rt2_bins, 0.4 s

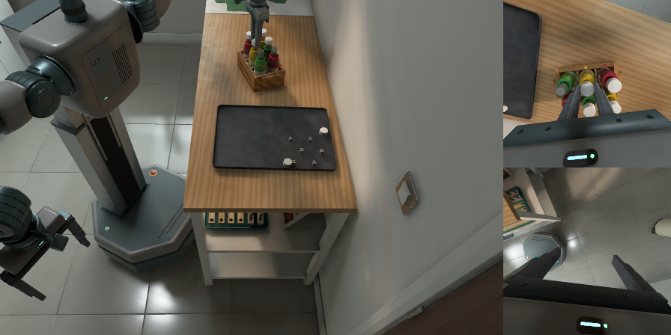R 414 -550 1151, 0 0 -100, 0 -100 0, 128. L 351 594 1050, 0 0 -100, -78 63 0, 32. Base. Camera 903 -629 1941, -24 54 -80, 89 45 4

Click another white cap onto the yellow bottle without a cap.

0 128 128 128 128 128 128 0 128 128 124 128 128 128 170 128 128 128
